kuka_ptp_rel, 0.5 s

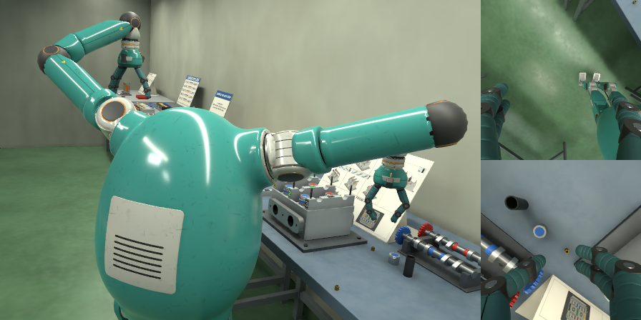R joints 67 116 -68 120 106 -74 -72, 305 -468 992, 0 0 -100, -4 100 0, 38, tips 0 -28 146, 12 27 147, -12 26 147. L joints 147 100 -106 95 -62 115 -65, 337 430 1256, 0 0 -100, 0 -100 0, 126, tips 0 75 145, 12 -74 147, -12 -74 147. Torso joints 483. Base. Camera -881 -451 1400, 91 33 -24, 36 -93 7

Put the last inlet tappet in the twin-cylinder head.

R: PTP_REL {A1 -7.29, A2 -0.12, A3 -7.41, A4 -3.61, A5 -3.19, A6 12.54, A7 -0.58}
R: GRIP(37.9)
L: PTP_REL {A1 0.02, A2 0.05, A3 0.01, A4 0.03, A5 -0.01, A6 0.02, A7 0.00}
